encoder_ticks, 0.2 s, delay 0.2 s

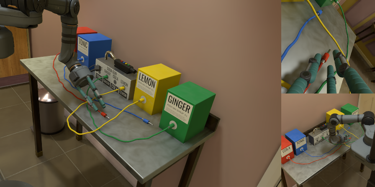R joints 35 -70 92 95 135 -68 116, 451 -179 41, 8 -87 -49, 4 -48 87, 34. Torso joints 910. Camera -81 -893 605, 65 59 -47, 72 -68 15
2444,1252,3100,3123,3582,1279,3364,34,910

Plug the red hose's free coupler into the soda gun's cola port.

2456,1272,3147,3084,3551,1272,3374,34,910
